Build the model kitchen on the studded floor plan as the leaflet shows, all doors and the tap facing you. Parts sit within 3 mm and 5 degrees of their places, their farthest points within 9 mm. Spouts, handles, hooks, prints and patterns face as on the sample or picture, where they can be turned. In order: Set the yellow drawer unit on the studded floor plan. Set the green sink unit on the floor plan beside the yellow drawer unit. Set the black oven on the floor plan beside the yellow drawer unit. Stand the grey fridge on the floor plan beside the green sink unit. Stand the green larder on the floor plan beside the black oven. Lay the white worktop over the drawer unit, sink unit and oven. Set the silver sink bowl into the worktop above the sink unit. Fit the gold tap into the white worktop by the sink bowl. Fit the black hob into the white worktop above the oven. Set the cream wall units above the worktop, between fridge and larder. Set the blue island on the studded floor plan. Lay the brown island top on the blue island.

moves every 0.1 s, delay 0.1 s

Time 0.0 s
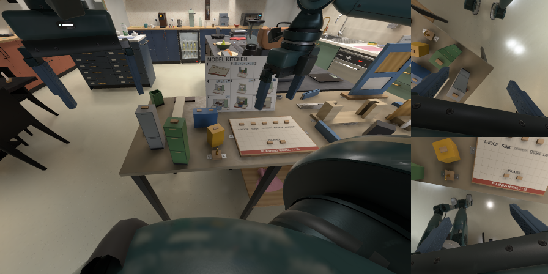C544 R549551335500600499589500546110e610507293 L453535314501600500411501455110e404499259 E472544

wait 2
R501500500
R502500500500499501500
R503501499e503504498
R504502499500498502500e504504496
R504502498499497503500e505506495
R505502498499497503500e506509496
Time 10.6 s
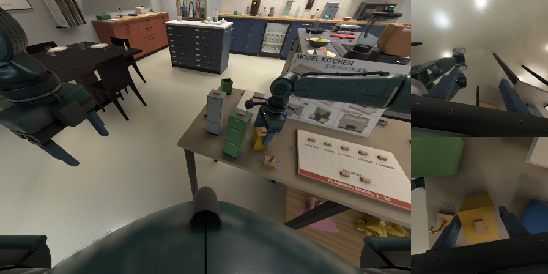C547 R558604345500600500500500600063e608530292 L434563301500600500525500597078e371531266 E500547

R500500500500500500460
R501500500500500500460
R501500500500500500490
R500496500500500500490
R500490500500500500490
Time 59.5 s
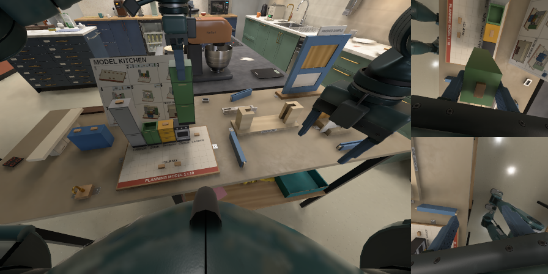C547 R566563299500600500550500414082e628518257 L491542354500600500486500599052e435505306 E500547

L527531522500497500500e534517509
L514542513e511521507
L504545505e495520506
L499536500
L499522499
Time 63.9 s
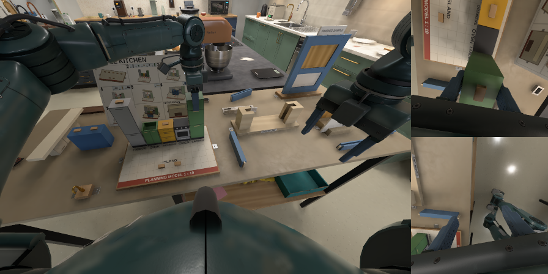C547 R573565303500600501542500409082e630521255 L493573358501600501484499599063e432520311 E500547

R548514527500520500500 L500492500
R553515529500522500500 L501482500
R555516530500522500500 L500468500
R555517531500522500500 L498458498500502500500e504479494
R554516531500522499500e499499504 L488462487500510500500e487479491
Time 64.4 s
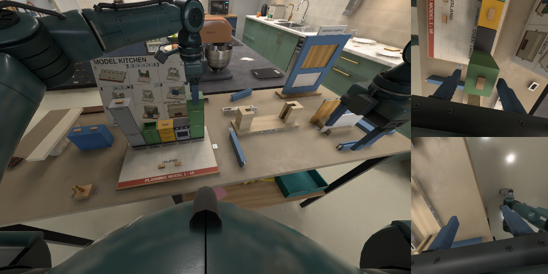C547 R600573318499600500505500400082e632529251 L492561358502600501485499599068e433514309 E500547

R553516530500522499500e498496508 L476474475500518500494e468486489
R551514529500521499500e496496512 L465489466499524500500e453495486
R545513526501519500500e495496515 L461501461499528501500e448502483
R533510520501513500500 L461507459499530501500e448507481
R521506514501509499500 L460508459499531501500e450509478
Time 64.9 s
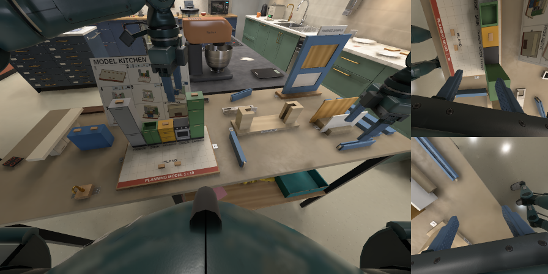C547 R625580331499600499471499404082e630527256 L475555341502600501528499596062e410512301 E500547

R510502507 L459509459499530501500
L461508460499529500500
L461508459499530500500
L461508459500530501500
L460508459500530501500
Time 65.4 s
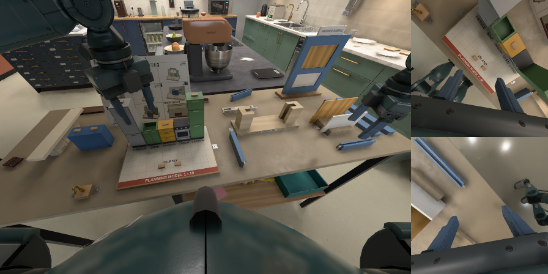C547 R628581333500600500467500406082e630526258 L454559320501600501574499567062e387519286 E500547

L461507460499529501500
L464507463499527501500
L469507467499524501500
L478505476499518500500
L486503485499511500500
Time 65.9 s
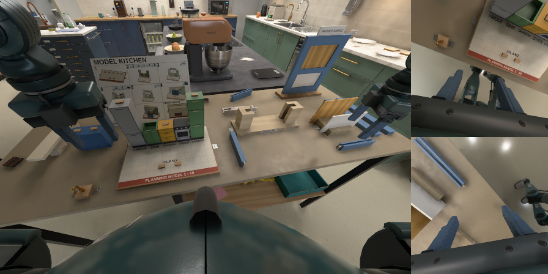C547 R628581333500600500467500406082e630526258 L436562302501600501596499528062e372527267 E500547

L493501493500505501500
L498501498
L500500500500500500500
hold
hold
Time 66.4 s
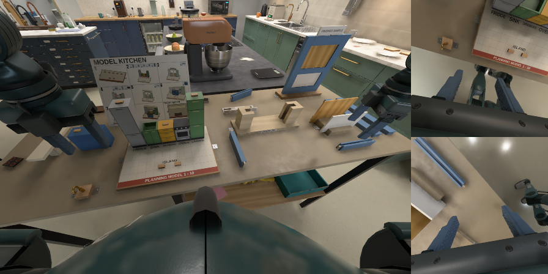C547 R628581333500600500467500406082e630526258 L434563301500600501597499523062e371528264 E500547

B500499506
B500497517
B499495530
B499493542
B499491553
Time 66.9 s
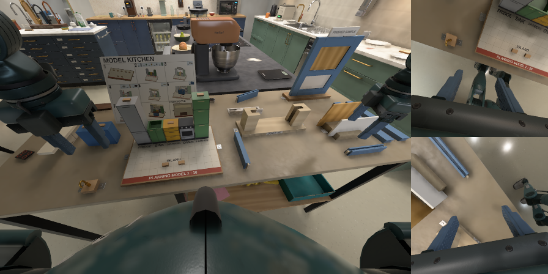C547 R627581333500600500467500406082e630526258 L434563301500600501597500524062e371528264 E500547

B499489562
B498488568
B498487573
L500500500 B499487577
B499487578
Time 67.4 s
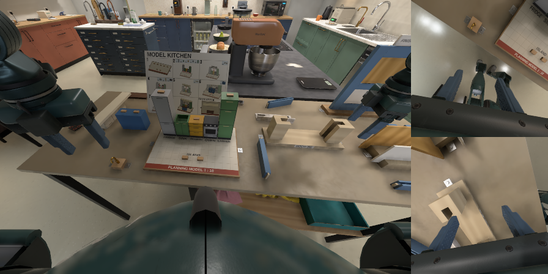C547 R628581333500600500467500406082e630526258 L434563301500600501597499524062e371528264 E500547

B499487578
B499487574
B499487570
B499489562
B499491553
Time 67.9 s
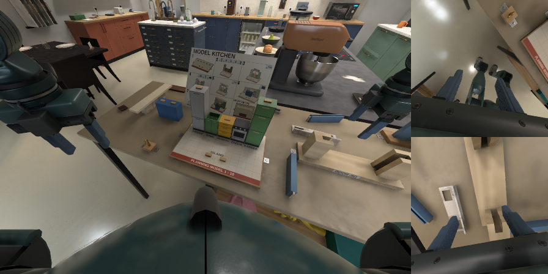C547 R627581333500600500467500406082e630526258 L434563301500600501597499524062e371528264 E500547

R500500500 B499493542
B499495532
B499497520
hold
hold
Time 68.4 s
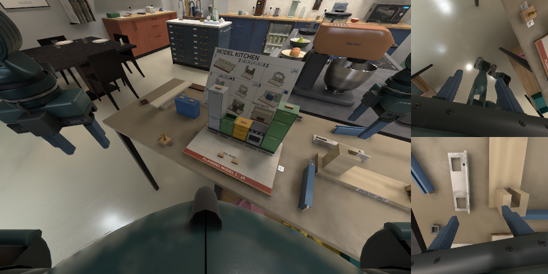C547 R628581333500600500467500406082e630526258 L434563301500600501597499524062e371528264 E500547

hold
hold
hold
R506503503500502500500
R514509508500505500500
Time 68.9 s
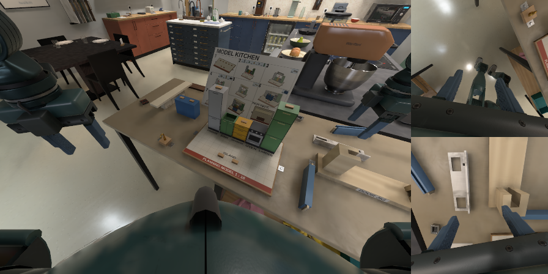C547 R629581334500600500466500406082e630526258 L434563301500600501597499524062e371528264 E500547

R524520514500509500500
R531531518500512500500
R531539517500512500500
R526543515500511500500
R516535509
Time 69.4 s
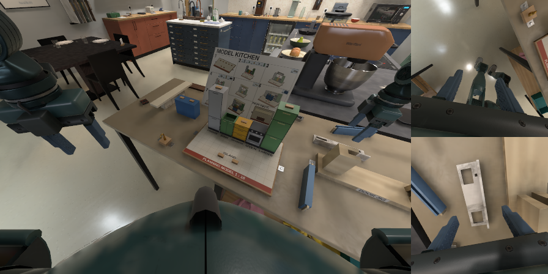C547 R642598341500600499449499414082e626530269 L434563301500600501597499524062e371528264 E500547

R506523504501502500500
R501511501
hold
hold
hold
R498506500
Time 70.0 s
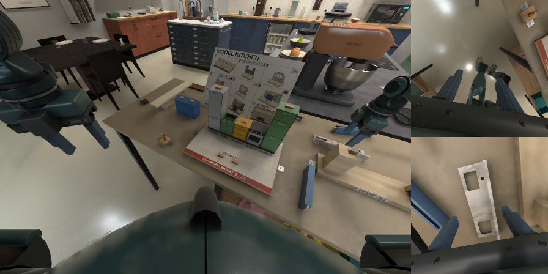C547 R644604342500600500447500415082e625533271 L434563301500600501597499524062e371528264 E500547

R497513499500500499500
R497523499
R498528499
R499525500
R500515500
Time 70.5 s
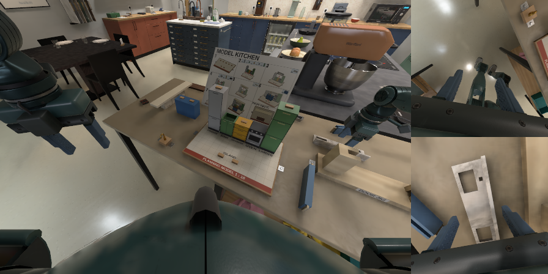C547 R643614342500600500447500415082e625537273 L434563301500600501597499524062e371528264 E500547

R500507500
hold
hold
hold
R500500500500500500460
R500500500500500500460
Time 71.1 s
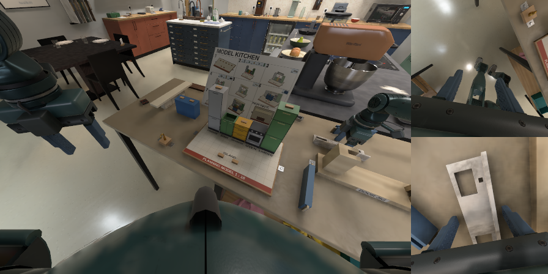C547 R643617342500600500447500415081e625537273 L434563301500600501597499524062e371528264 E500547

R500500500500500500460
R500500500500500500460
R500500500500500500460
R500500500500500500490
R500496500500500500490
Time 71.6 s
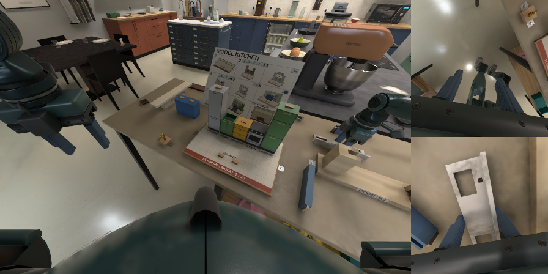C547 R643617342500600500447500415055e625537273 L434563301500600501597499524062e371528264 E500547

R500488500500500500490
R498475500500498500500
R495460500500496500500
R486451501500488500500
R474451504500477500500
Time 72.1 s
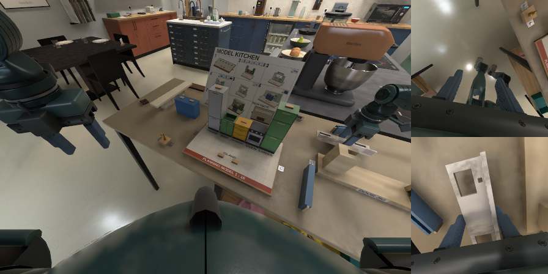C547 R641604342500600500451501413055e626532269 L434563301500600501597500524062e371528264 E500547

R465456505499469500500e498482498
R461458505499466500500
R461459505500466500500
R461459505500465500500
R461460505500465500500
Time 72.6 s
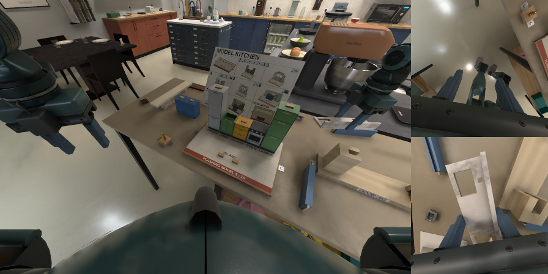C547 R623581345501600501508500400055e625524269 L434562301500600501597500524062e371528264 E500547

R460460505500466500500
R459461505500465500500e488481513
R459465505499464500500e486481514
R457472505499462500500e485485515
R454480506500460500500e485489516
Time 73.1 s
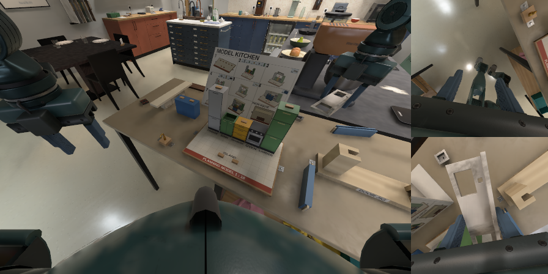C547 R601561348501600500567500426055e619516276 L434563301500600501597500524062e371528264 E500547

R454488506500459500500e484492517
R454494506500459501500e484495517
R453496506500458500500e482495518
R453496506500458500500e480495519
R452497506500459500500e478496519
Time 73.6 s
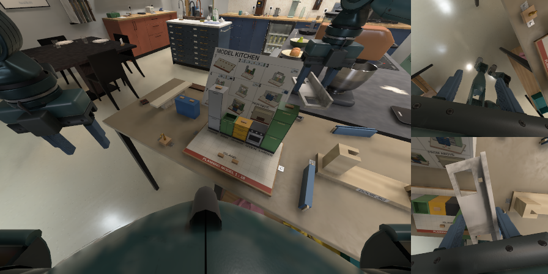C547 R576556351500600500600500493055e609512286 L434563301500600501597500524062e371528264 E500547

R453497506500459500500e476497519
R453497507501458500500e474497520
R453497506501458501500e473498520
R455499506500460500500e472499518
R458503505500463500500e473501516
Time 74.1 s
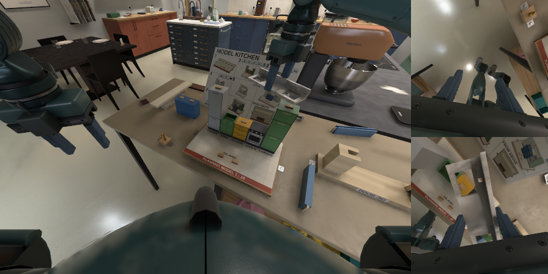C547 R551555354500600500576500565055e595511297 L434563301500600501597500524062e371528264 E500547

R469509504501472500500
R483514502501485501500
R496513500
R501506500500499500500
hold
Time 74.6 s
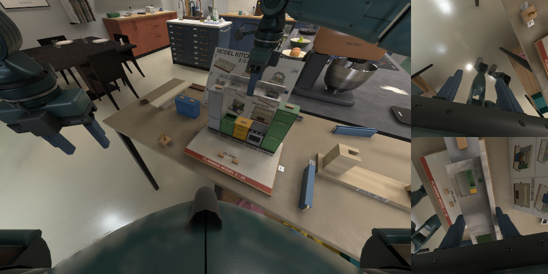C547 R540560356499600500550500586055e590513300 L434562301500600501597500524062e371528264 E500547

hold
R499505500499501499500
R499510500
R499513499
R499512499500500499500
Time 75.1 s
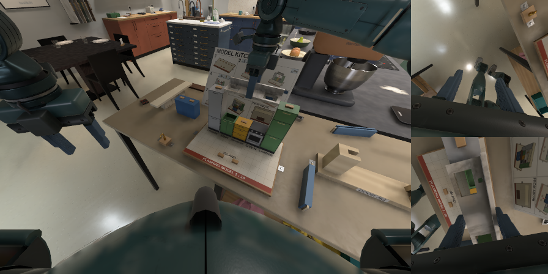C547 R540563356501600499550501586055e590515301 L434563301500600501597499524062e371528264 E500547

R500513500
R500516500
R500524500
R500533500e503512502
R500538500e503513502
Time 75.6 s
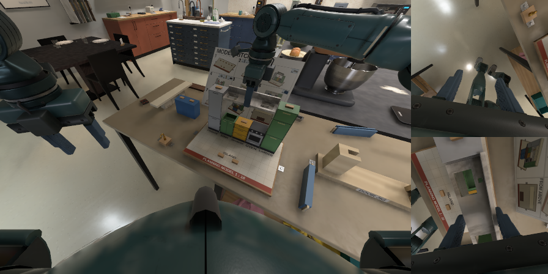C547 R540573356501600499550500586055e591520302 L434563301500600501597499524062e371528264 E500547

R500538500e502515503
R500531500e502513502
R501521500
R501510500
R500504500
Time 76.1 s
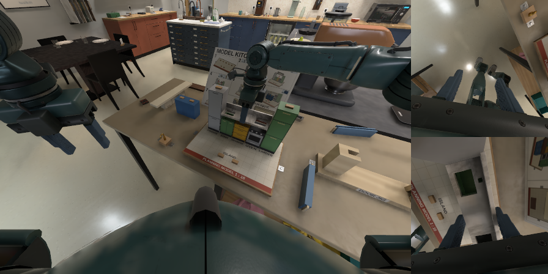C547 R540589355501600499550500586055e592525303 L434563301500600501597499524062e371528264 E500547

R500500500
hold
hold
R500502500
R500505500
R500509500
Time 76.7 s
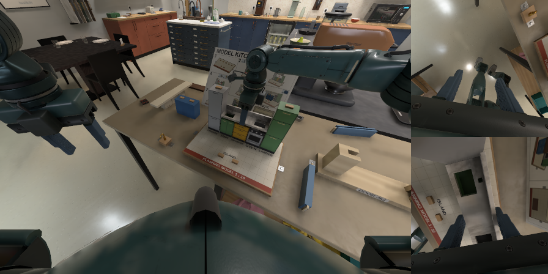C547 R540590355501600499550500586055e592526303 L434563301500600501597499524062e371528264 E500547

R500510500
R500509499
R500509499
R500510499
hold
R500510499500500500500
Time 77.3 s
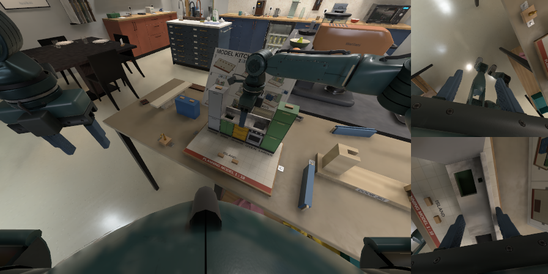C547 R540592356501600499550500586055e592527303 L434563301500600501597499524062e371528265 E500547

hold
hold
R500505500
R500502500500500500517
R500501500
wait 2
R500498500
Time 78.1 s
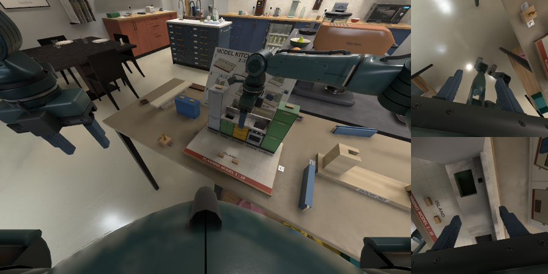C547 R540592355501600499550500586072e592527303 L434562301500600501597499524062e371528264 E500547

R500491500
R501481500
R504467498500501500500e503483495
R509456496500502500500e507478491
R522452491500504501500e518479484
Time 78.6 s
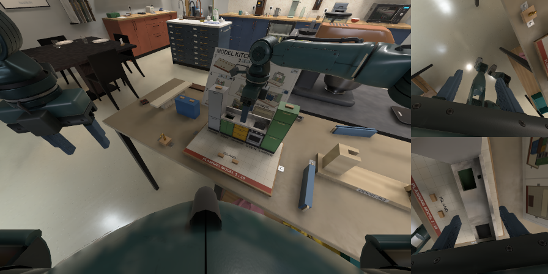C547 R542579355501600500552500586072e594521301 L434563301500600501597499524062e371528264 E500547

R536455485500506501483e529483476
R545457482501507501500e534486471
R548462481501508502500e534490469
R551476479501509502500e536498466
R556490478501510501500e537506463
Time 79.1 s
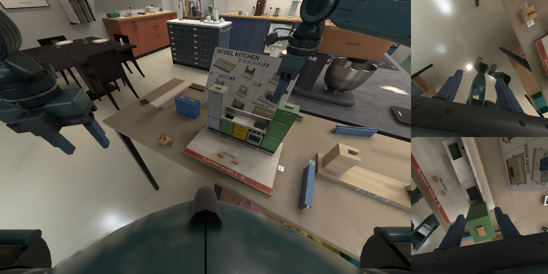C547 R565559346498600502563500578055e611515285 L434562301500600501597499524062e371528264 E500547

R560500477501510501500e536512461
R560505477501510501500e533515459
R559508477501510501500
R559509477501510501500
R559509477501510501500
